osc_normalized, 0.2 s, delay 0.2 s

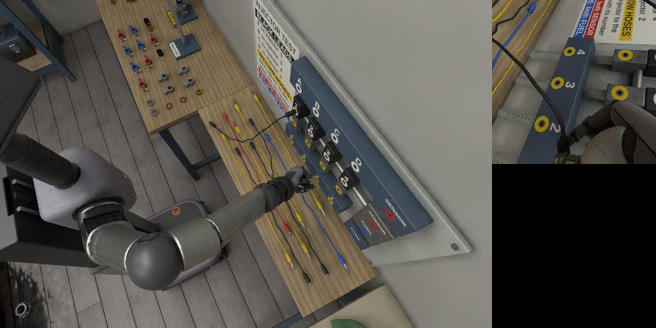R 591 -245 1018, 51 -40 -76, 61 79 0, 3, tips 12 28 104, 13 50 106, 6 37 54, -8 36 48. Base. Camera 375 -426 1819, 10 38 -92, 89 -45 -8

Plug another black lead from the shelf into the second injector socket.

[-0.014, 0.135, 0.147, 0.002, 0.012, 0.215, 1.00, 0.000, 0.000, 0.000, 0.000, 0.000, 0.000, 0.000, 0.000, 0.000, 0.000, 0.000, 0.000, 0.000, 0.000, 0.000]
